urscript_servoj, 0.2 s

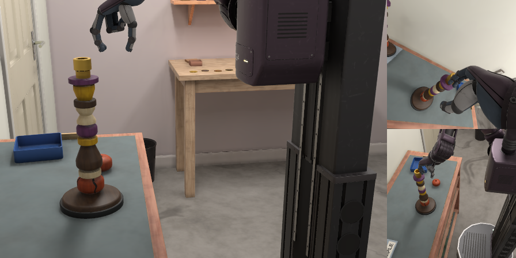R joints 144 -1 -116 110 -74 73 -59, 405 71 1227, -1 0 -100, 91 -41 -1, 41, tips 13 15 104, 20 67 105, 5 69 105, -9 33 55, -18 33 49. Torso joints 770. Base. Camera 477 1033 1359, -22 -93 -30, -97 23 0
servoj([2.5207, -0.0247, -2.0252, 1.9122, -1.2961, 1.2768, -1.0287])
rq_move(125)
set_thumb([0.013, 0.015, 0.104])
set_index([0.020, 0.067, 0.105])
set_middle([0.005, 0.069, 0.105])
set_ring([-0.009, 0.033, 0.055])
set_little([-0.018, 0.033, 0.049])
set_torso([0.770])
set_base([0.000, 0.000, 0.0000])

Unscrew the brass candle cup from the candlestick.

servoj([2.5023, -0.0222, -2.1085, 1.8070, -1.2627, 1.3074, -1.0451])
rq_move(98)
set_thumb([0.013, 0.008, 0.104])
set_index([0.020, 0.070, 0.105])
set_middle([0.005, 0.070, 0.105])
set_ring([-0.009, 0.033, 0.056])
